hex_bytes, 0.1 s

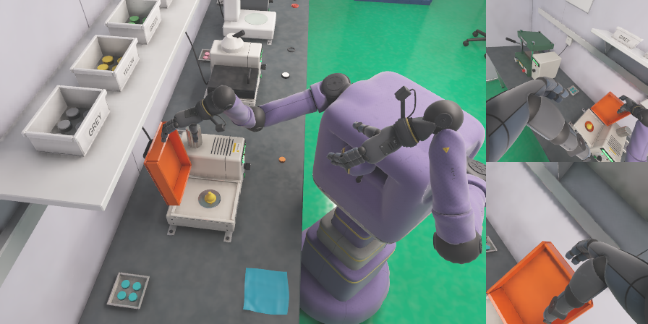R -200 828 809, -32 95 0, -93 -32 -18, 83, tips 17 -11 104, 26 92 107, 7 92 107. L 241 604 577, -53 55 64, 58 -32 75, 83, tips 17 11 104, 26 -92 107, 7 -92 107. Camera 2051, 0 76 65, 100 0 0

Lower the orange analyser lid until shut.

7A28C28627FE81D82E000800800800800800800800800800800800800800800800000800800800800800800800800800
